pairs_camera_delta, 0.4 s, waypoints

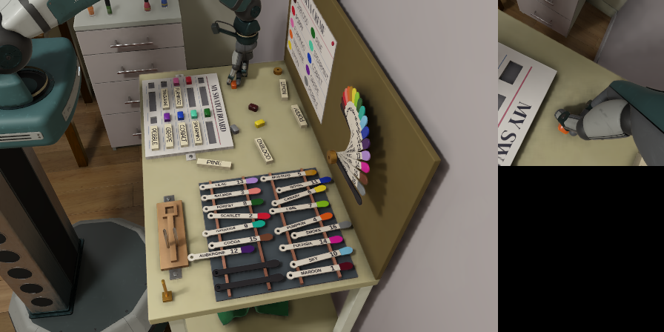R -27 -251 1324, -9 98 20, 9 -19 98, 0, tips 48 49 117, 20 43 119, 5 40 64. Base. Camera 1633, 2 -67 -75

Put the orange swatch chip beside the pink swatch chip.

position x=-7 y=-15 z=-18 rotation rx=+0.0 ry=-0.1 rz=-0.2 thumb thumb_x=-7 thumb_y=-1 thumb_z=+2 index index_x=+0 index_y=+2 index_z=+0 middle middle_x=+0 middle_y=+0 middle_z=+0 | base forward=+0 left=+0 turn_left=+0.0
